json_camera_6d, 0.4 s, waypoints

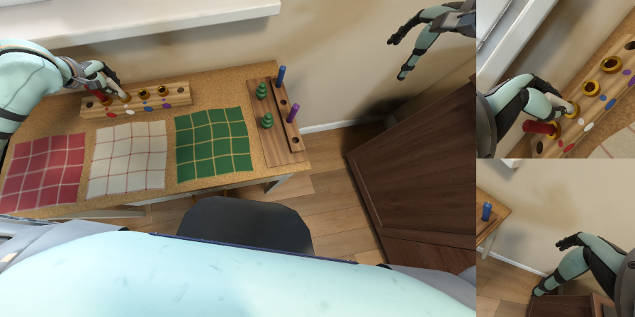R 337 -215 354, 3 32 95, 12 -94 31, 81, tips 13 -10 103, 18 89 104, 3 90 105. L -371 -213 507, 4 27 96, 5 96 -27, 12, tips 12 -27 104, 17 -53 105, 3 -51 105. Base. Head 7 59. Camera 1261, -3 -32 -95
{"right": {"position": [0.337, -0.215, 0.354], "rotation": [-0.992, -0.109, 0.065, 0.124, -0.942, 0.313], "gripper": 0.081, "thumb": [0.013, -0.010, 0.103], "index": [0.018, 0.089, 0.104], "middle": [0.003, 0.090, 0.105]}, "left": {"position": [-0.371, -0.213, 0.507], "rotation": [0.998, -0.063, -0.026, 0.053, 0.960, -0.274], "gripper": 0.012, "thumb": [0.012, -0.027, 0.104], "index": [0.017, -0.053, 0.105], "middle": [0.003, -0.051, 0.105]}, "base": [0.000, 0.000, 0.000], "head": [0.127, 1.033]}

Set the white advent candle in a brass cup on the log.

{"right": {"position": [0.337, -0.215, 0.354], "rotation": [-0.992, -0.109, 0.065, 0.124, -0.942, 0.312], "gripper": 0.081, "thumb": [0.013, -0.010, 0.103], "index": [0.018, 0.089, 0.104], "middle": [0.003, 0.090, 0.105]}, "left": {"position": [-0.372, -0.210, 0.513], "rotation": [0.998, -0.062, -0.026, 0.053, 0.960, -0.275], "gripper": 0.000, "thumb": [0.014, -0.041, 0.099], "index": [0.017, -0.043, 0.102], "middle": [0.004, -0.046, 0.103]}, "base": [0.000, 0.000, 0.000], "head": [0.127, 1.033]}
